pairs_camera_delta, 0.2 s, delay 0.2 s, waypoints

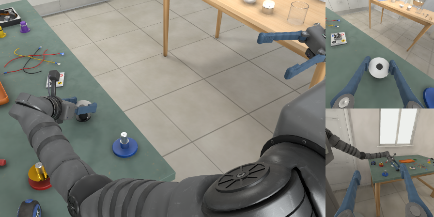R 292 -139 872, -95 25 -20, -32 -75 58, 124. L -259 -11 1087, 31 -7 95, 92 26 -28, 60. Camera 757, 1 -75 -66

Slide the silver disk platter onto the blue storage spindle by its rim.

R: position x=+0 y=+0 z=+0 | L: position x=+6 y=-18 z=-23 rotation rx=+0.5 ry=-0.3 rz=-0.3 grip=-9
